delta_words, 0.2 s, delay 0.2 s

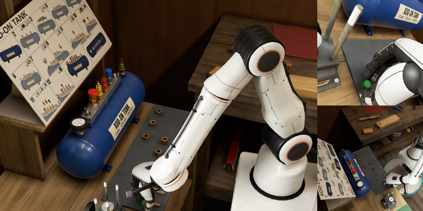R -36 1226 1023, 0 100 0, -39 0 92, 23, tips 22 44 176, 34 88 178, 9 88 177, -14 57 94, -31 55 85. Base. Camera 1263, 0 63 78, 100 -1 0

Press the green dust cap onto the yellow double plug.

R down 2 tipaway 0 close 10t499505500i500494500m500494500r500500500l500500500 B500500500
